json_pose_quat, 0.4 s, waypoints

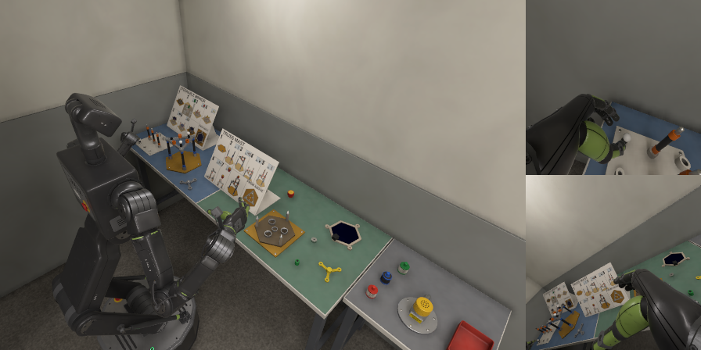R 276 -380 377, 23 92 -31, 97 -25 0, 96, tips 15 -12 123, 21 106 124, 4 106 125, -13 107 122, -28 104 102. L 427 722 71, 66 41 -63, 53 -85 1, 35, tips 15 -22 124, 24 -72 125, 6 -72 126, -10 -40 66, -22 -39 59. Base. Camera -196 -995 1141, 57 54 -63, 71 -70 4
{"right": {"position": [0.276, -0.380, 0.377], "rotation": [0.361, -0.639, -0.496, -0.464], "gripper": 0.096, "thumb": [0.015, -0.012, 0.123], "index": [0.021, 0.106, 0.124], "middle": [0.004, 0.106, 0.125], "ring": [-0.013, 0.107, 0.122], "little": [-0.028, 0.104, 0.102]}, "left": {"position": [0.427, 0.722, 0.071], "rotation": [0.116, -0.868, -0.249, -0.414], "gripper": 0.035, "thumb": [0.015, -0.022, 0.124], "index": [0.024, -0.072, 0.125], "middle": [0.006, -0.072, 0.126], "ring": [-0.010, -0.040, 0.066], "little": [-0.022, -0.039, 0.059]}, "base": [0.000, 0.000, 0.000]}

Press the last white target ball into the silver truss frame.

{"left": {"position": [0.428, 0.719, 0.071], "rotation": [0.116, -0.868, -0.250, -0.414], "index": [0.024, -0.073, 0.125], "little": [-0.021, -0.039, 0.059]}}
